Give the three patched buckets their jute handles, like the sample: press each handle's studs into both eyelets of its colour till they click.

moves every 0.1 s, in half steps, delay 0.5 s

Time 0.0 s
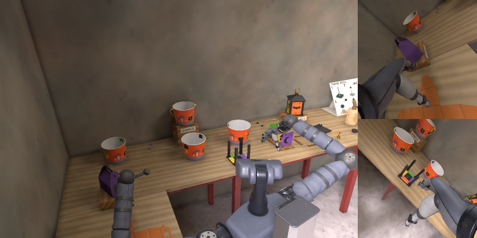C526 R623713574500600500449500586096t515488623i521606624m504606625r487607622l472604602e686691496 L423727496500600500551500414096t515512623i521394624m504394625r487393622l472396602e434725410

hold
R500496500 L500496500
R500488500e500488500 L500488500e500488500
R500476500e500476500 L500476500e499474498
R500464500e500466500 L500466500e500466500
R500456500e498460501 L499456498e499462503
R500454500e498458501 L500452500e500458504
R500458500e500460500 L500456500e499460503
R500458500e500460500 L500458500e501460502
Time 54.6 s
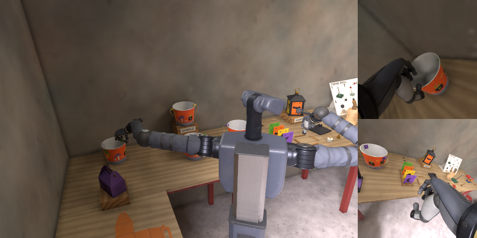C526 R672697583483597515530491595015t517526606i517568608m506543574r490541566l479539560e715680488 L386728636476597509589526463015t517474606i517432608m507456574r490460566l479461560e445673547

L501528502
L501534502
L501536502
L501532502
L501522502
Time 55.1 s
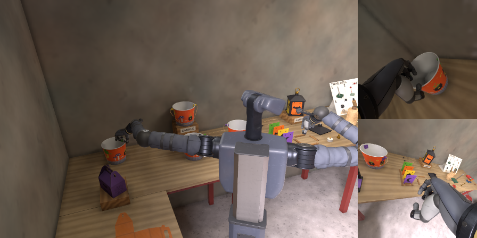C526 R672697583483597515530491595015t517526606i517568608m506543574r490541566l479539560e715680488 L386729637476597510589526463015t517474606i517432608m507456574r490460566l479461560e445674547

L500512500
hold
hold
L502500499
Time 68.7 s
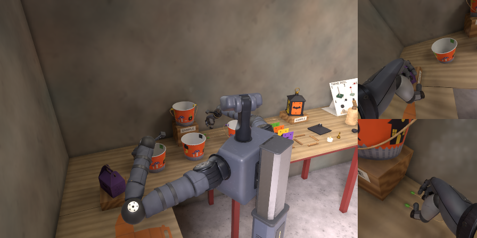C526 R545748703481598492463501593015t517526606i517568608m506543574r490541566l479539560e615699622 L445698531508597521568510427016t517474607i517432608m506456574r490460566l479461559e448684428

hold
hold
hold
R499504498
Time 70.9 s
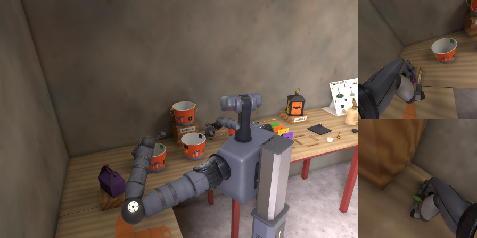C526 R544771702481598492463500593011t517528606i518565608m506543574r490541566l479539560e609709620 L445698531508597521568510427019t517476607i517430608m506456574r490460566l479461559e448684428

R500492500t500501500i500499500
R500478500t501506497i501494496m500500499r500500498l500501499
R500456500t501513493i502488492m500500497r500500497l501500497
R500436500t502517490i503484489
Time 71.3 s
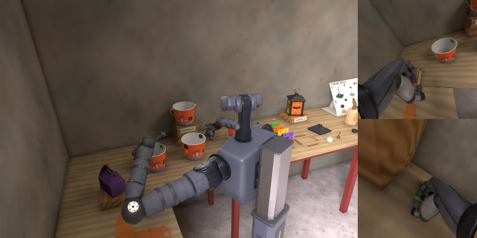C526 R544771702481598492463500593005t518531606i518559608m506543574r490541566l479539560e609709620 L445698531508597521568510427020t517477607i517429608m506456574r490460566l479461559e448684428

R499414498t502516491m500500497r500500497l501501497e525462509
R499398494t503517491i502483490m500500497r500500497l501500497e528456509
R494388485503498501500t502513494i502487493m500500497e530458508
R487386473504496503500t501511495i501489494m500500497r499500497l500500498e529460507
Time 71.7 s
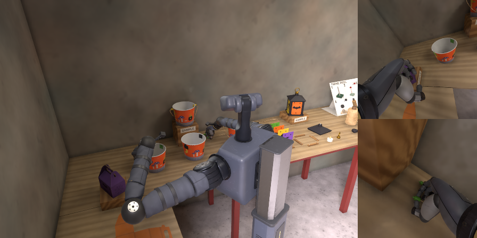C526 R544769702481598492463500593002t518533606i519557608m506543574r490541566l479539560e609708620 L445698531508597521568510427020t517477607i517429608m506456574r490460566l479461559e448684428

R479382459504494503500t501512494i502488493m500500497l500500498 L504500503498502501500
R474380450505494502500t502514493i502486492m500500497r500500497l500500498 L508500507497504504500
R469380441506492503500t504516491i498486490m500500497r500501497l500501498 L518498520495510507500
R467378436506490503500t505517490i500484489m500500497 L534496536490518510500
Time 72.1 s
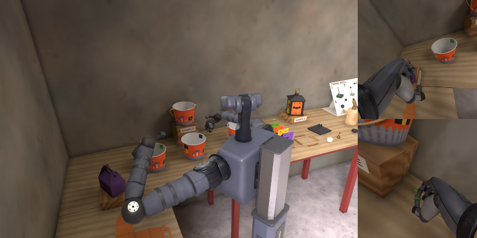C526 R544751702481598492463500593000t518535605i519556607m506543570r491541562l479539556e615701622 L445698531508597521568510427020t517477607i517429608m506456574r490460566l479461559e448684428

R466378434506490503500m500501498 L551496554485528518500
R467378436507492505500r500501499l500501499 L564498570481536524500
R467378436507492505500m500501499e483462507 L577496581480540530500
R467378433506490503500e477454508 L585494586483544535500
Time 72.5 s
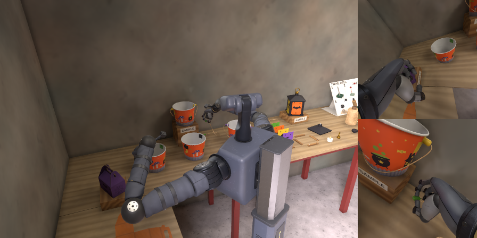C526 R539726693479598496460495591000t516535606i523555608m506543566r490540559l479539553e621692623 L446698531507598520567510426020t517477607i517429608m506456574r490460566l479461559e447685430

R467378433505490504500m500501499r499501499l500501500 L586494585487546537500
R466378432505490504500t502515491i503485490 L587498582488546536500
R465376433507490505500t502514493i503487492r500501499 L587496582492546539500e522468621
R466378434507492505500t502509496i502491495m500500499r500501499l500500499 L587498582496548539500
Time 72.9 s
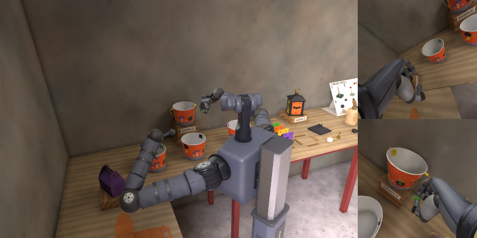C526 R532699679476597500454488588000t518535606i519556608m506544563r490541557l479540552e621686623 L456697542498600509550509414020t517477607i517429608m506456574r490460566l479461559e440689451

R467378433507492505500t501507497i501493496 L586498580501548538500
R467378433507490505500 L585498578504548539500
R468382435507490505500t501508496m500500501 L583498579508548539500
R471392440505492504500e453428481 L582500578512548537500
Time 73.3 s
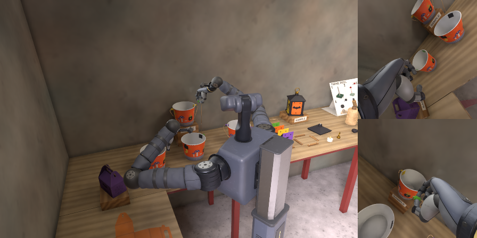C526 R525672665473596503449483584001t518535606i519556608m506545563r490542556l478542551e615676625 L473696560472596502516507401020t517477607i517429608m506456574r490460566l479461559e440686483

R474410450505494504500 L582500578515548535500
R480428461505496504500 L580500577519550533500
R489454476 L577500576522550531500e528494534
R493476488501498502500 L573502576523548528500
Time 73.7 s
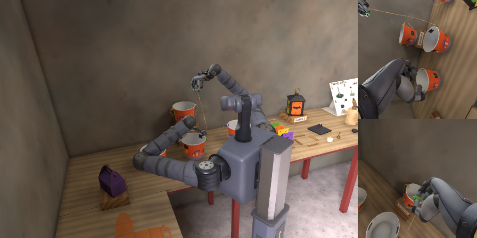C526 R517645651469595507444476579001t518534606i519556608m506545562r490543555l478542550e602663625 L491695579447584515478504402020t517477607i517429608m506456574r490460566l479461559e448679505

R497490495 L559510572522540522500
L543518568519532517500
L523526561515524510500
L505534554509516504500
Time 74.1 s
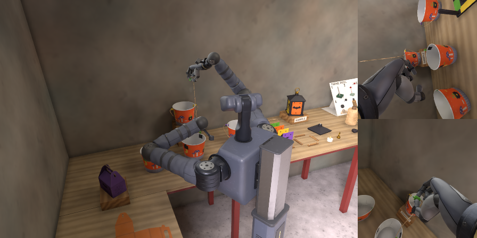C526 R512625640466594509441471575001t518534606i518556608m506545563r490543555l478542550e593650620 L509694597437564544444502417020t517477607i517429608m506456574r490460566l479461559e456677519

L492542551505508502500
L483546548
L484548546
L485542543
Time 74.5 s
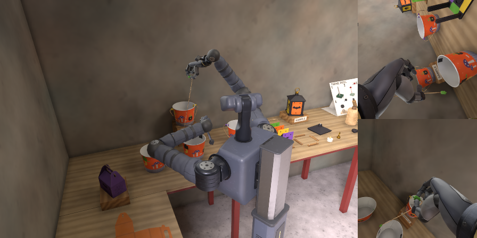C526 R511622638465593509441470575001t518534606i518556608m506545563r490543555l478542550e592647619 L522695614443544570422499437020t517477607i517429608m506456574r490460566l479461559e462678525

R500500500 L486536536
L488530527
L492518518
L496510509
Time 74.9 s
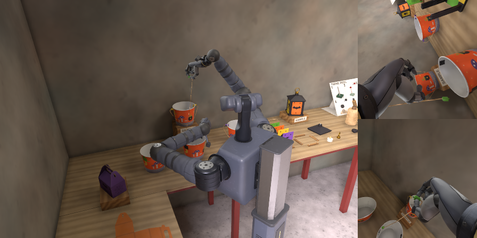C526 R511622638465593509440470575001t518534606i518556608m506545563r490543555l478542550e592648619 L522704626447539576418499443020t517477607i517429608m506456574r490460566l479461559e465685527

L497504504
hold
hold
hold
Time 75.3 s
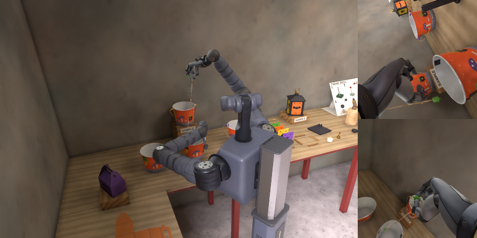C526 R511622638465593509441470575001t518534606i518556608m506545563r490543555l478542550e592648619 L519712634447539576418500443020t517477607i517429608m506456574r490460566l479461559e467690529

hold
hold
R496500497 L493502499
R490500494 L485506502
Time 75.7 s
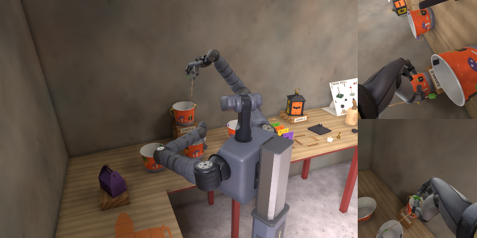C526 R511622638465593509440470575001t518534606i518556608m506545563r490543555l478542550e592648619 L519713635448539576418500443020t517477607i517429608m506456574r490460566l479461559e468691529

R483500491 L471512502
R478500489 L462516505e487498489
R478498489 L463518512
R481498490 L468516516
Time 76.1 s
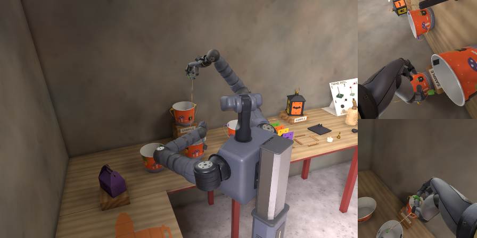C526 R511622638465593509440470575001t518534606i518556608m506545563r490543555l478542550e592648619 L519713635448539576418500443020t517477607i517429608m506456574r490460566l479461559e468691529

R486500492 L481512515
R491500496 L491506512
hold
hold
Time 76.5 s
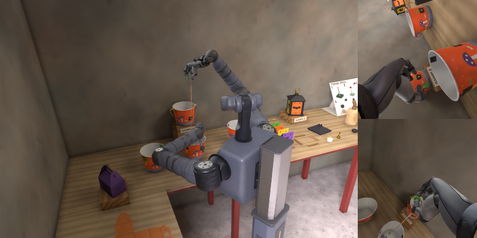C526 R508622637465593509440470575001t518534606i518556608m506545563r490543555l478542550e589647619 L513716636448539576418500443020t517477607i517429608m506456574r490460566l479461559e465691527

hold
hold
hold
hold
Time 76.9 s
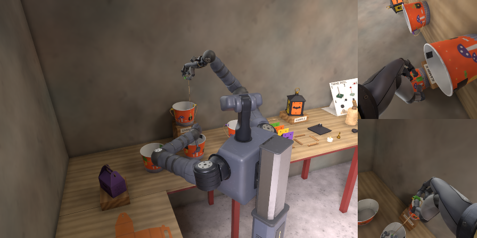C526 R504622635465593509440471575001t518534606i518556608m506545563r490543555l478542550e587646618 L508718639448539576418500443020t517477607i517429608m506456574r490460566l479461559e465692526

L501502502t500494500i500505500
L500504504497500499500
L500504504i500505500
Li501506500
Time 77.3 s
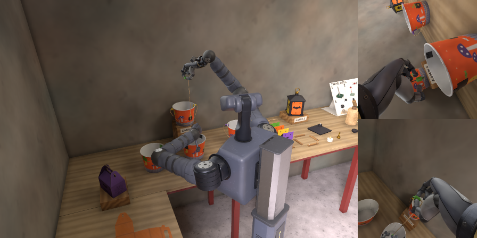C526 R504622635465593509441470575001t518534606i518556608m506545563r490543555l478542550e587646618 L508718639448539576418500443020t517477607i517429608m506456574r490460566l479461559e465692526

L501502502
L500500500t500499500i501506500
Lt500498500i500506500
Lt500497500i500506500
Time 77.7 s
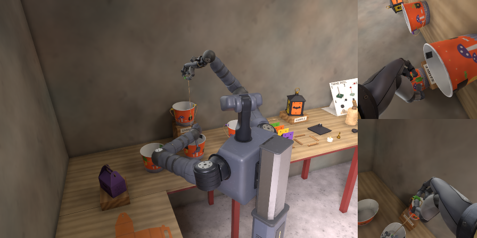C526 R504622635465593509440470575001t518534606i518556608m506545563r490543555l478542550e587646618 L508719640448540575418500443014t517473607i517432608m506456574r490460566l479461559e465692527

Lt500496499i501506499
Lt500496499i501506499
Lt501498498i501504498m500500499
Lt501491495i502509494m500500497r500499498l500500498
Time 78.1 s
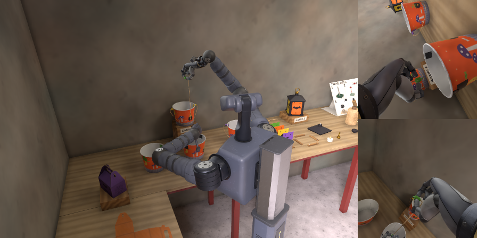C526 R504622635465593509440470575001t518534606i518556608m506545563r490543555l478542550e587646618 L508719640448540575418500443009t517471607i518438608m506456574r490460566l479461559e466692527

Lt502484491i503515489r500500497
R501502497 L499498498t502483490i503516488m500500497l501500497
R503508496 L495496491496494497500t502482490i503518488m500500497r500500497
R507518496t500507497i502491495l501500501 L491494480492488493500i503518489m500500497r500500497l501499498
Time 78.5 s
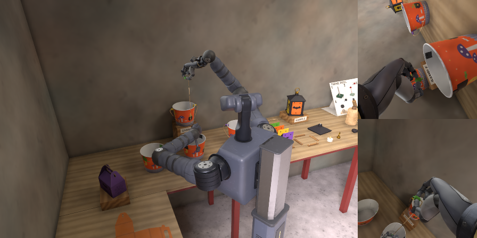C526 R504622635465593509441470575001t518534606i518556608m506545563r490543555l478542550e587646618 L508719640448540575418500443003t517468607i519444609m506456574r490460566l479461559e466692527

R512530493499498498500 L483488466488480486500m500500497r500500497l500500498
R517544490 L474484453482472480500m500500497r500500497l500500498
R520558487496498497500 L467480441478462473500
R522566486496498497500 L459476431475456468500m500500497r500499497l500499498
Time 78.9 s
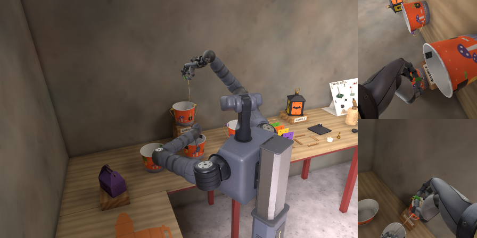C526 R504622635465593509440470575001t518534606i518556608m506545563r490543555l478542550e587646618 L508719640448540575418500443001t518466606i519445607m507456571r490460563l479461557e466691527

R523570485496498497500e540542514 L456474426477456463500e477478476
R525570484495498496500 L455474424480454461500m500500497l500499498
R524570482 L454474422485454460500m500499498r499499499
R521572481496498497500 L453476423486454459500
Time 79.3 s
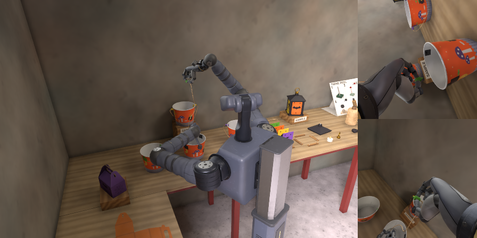C526 R507628633466594509440471574001t518534606i519556608m506545563r490543555l478542551e590651621 L504717633442552563427501432001t518466606i519445608m507456568r491460560l479460554e463689525

R519572480495498496500 L451478424490454457500
R514572476495496496500 L451478424493454456500r500499499l500499499e466504448
R507572471 L454476425498456455500e463504438
R501572465498498497500 L454476425502456455500t502481489i504519488r500498499
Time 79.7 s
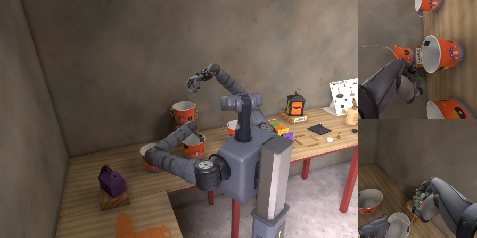C526 R512643630468594506438474574001t518534606i519556608m506545563r490543555l478542551e599661624 L495713616444575534454505412001t518466606i519445608m507456565r491459557l479459552e457686519

R495572459495498496500e512524500 L454478425507454455500
R492572457495498496500 L454480427511454457500
R490574457496498497500 L456480426515456457500
R491574459496498497500 L458480425519458460500
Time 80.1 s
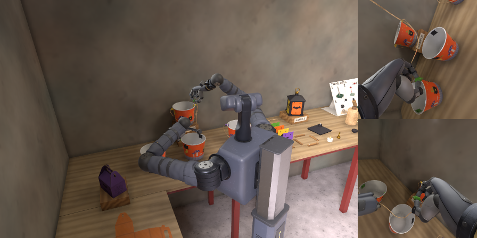C526 R516659626470595503436477574001t518534606i519556608m506545563r490543555l478542551e606670626 L486709598463592512488508401001t518466606i519445608m507455563r490458557l478459551e450687509

R487574461496496497500 L457484428521458463500
R481574467498496497500t502508496i501492495 L456492438522460469500
R470576483498494497500 L453508453520466475500
R456576499499492498500 L449526471515472482500
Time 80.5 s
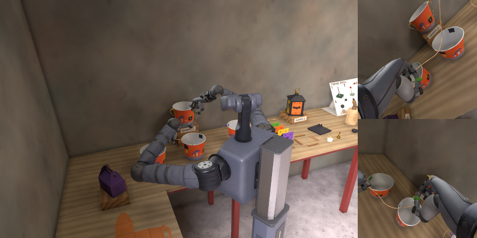C526 R516675617472596500435481573001t518534606i519556608m506545563r490543555l478542551e609677626 L477704582492599510524511404001t518466607i519445609m507455563r490457556l478458551e443690493

R440578520500492500500 L445546492511476491500
R430576535501490502500i502491495e474536494 L441558510507482496500
R423572543501490502500t501511495i502490494e469530494 L440564524503486498500
R422564546501492502500t501513493i502488492 L441564533501488502500
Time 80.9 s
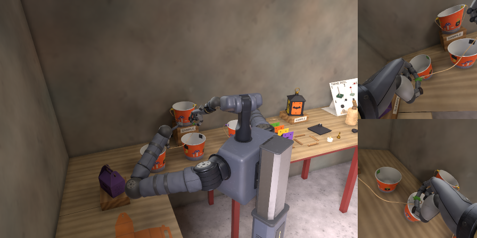C526 R513692609474596498433483572001t518534606i519556608m506545563r490543555l478542551e608684626 L469700567514595527556515419001t518466607i519445609m507455563r490457556l478458551e440696471

R427554546500494500500t501514492i502486491 L444556538500490500500
R434544546t502516491i503485490 L446546542499492498500
R438536544499500498500t503517490i502483489 L448536545499494498500
R439532543499502498500 L449530549499494498500e500506541
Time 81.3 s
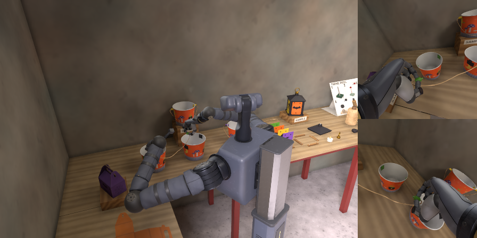C526 R501709611475597496428484568001t518534606i519556608m506545563r490543555l478542551e603693625 L457709565517591539571516432001t518466607i519445609m507455563r490457556l478458551e442702459

R441528542499502498500 L449528549499494498500
R444526543498504497500 L449528549498494497500
R445524540e444494486 L451526548498494497500
R450522537501502497500e448490485 L457524542499494498500
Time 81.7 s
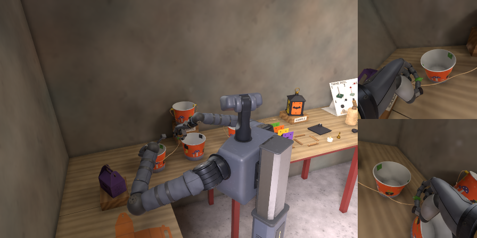C526 R485721621475597494425485564001t518535606i520556608m506545563r490543555l478542551e593698623 L444721573514591540577515437001t518466607i519445609m507455563r490457556l478458551e444707462

R459518530501502497500 L466520533499496498500
R471512521499502498500 L474514524499496498500
R483508514t502516491i503484490 L484508516
R491502508t501512494i502488493m500500499 L493504508
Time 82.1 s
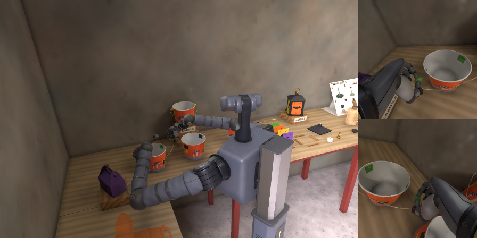C526 R472728630478597493425488565001t518535606i519556608m506545563r490543555l478542551e581700620 L433728584515591539579512440001t518466607i519445609m507455563r490457556l478458551e444709471

R497500502t501507497i501492496l500500499 L499500503
hold
Ri500492495
Ri502492495m500500501l500500501
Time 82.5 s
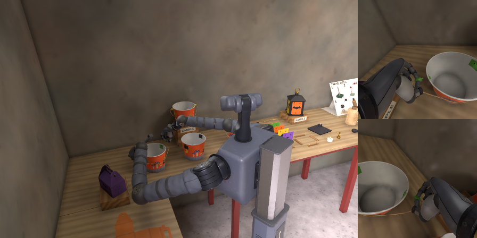C526 R463733636480598492426490566001t518535606i519556608m506545563r490543555l478542551e571698617 L425733591516591538582510443001t518466607i519445609m507455563r490457556l478458551e445710480

L500500500
R500504500500502500500 L500506500
R499512498502506499500 L498514501498502501500
R496520497502508499500 L499520503497502502500
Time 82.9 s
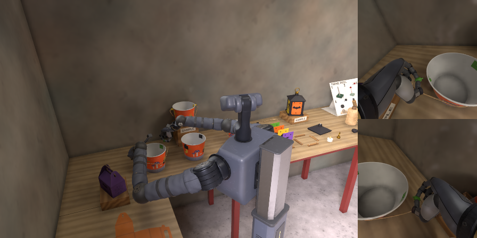C526 R462733637480598492426490566001t518534606i518556608m506545562r490543555l478542550e570698616 L424733592516591539582510443001t518466607i519445609m507455563r490457556l478458551e446710481

R495522496502508499500 L502522503497504502500
R494520494502506499500 L503520505
R493516492502504499500 L504516507
R492510491 L507508508501500502500
